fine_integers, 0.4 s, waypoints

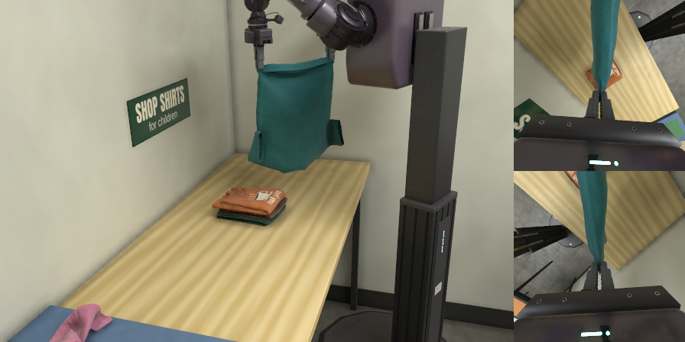R 373 -142 1297, 0 0 -100, 96 -29 0, 6. L 460 144 1297, -1 0 -100, -95 30 0, 3. Base. Camera -724 1365 1539, 66 -66 -35, -72 -70 -4
37299,-14219,129740,25203,18742,-104,553,45972,14435,129713,18516,-25310,-19,338,0,0,0

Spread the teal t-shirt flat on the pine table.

38139,-14798,129940,23593,20637,-65,700,42448,15196,130213,20424,-23807,2,0,-16,13,6
